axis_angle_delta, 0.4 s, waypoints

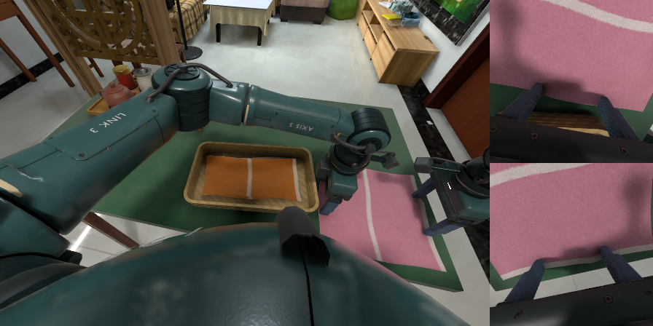R 383 -356 17, 0 -1 -100, 100 -3 0, 86. L 385 -129 17, 0 0 -100, -100 4 0, 86. Base. Head 12 52. Camera 103 16 455, 60 13 -79, 21 -98 0

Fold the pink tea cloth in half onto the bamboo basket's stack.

right position: 0.0 0.0 -0.4
left position: 0.0 0.0 -0.4; rotation: -0.01 0.55 -0.83 0.7
base: 0.0 0.0 0.0
head: -0.2 -0.1
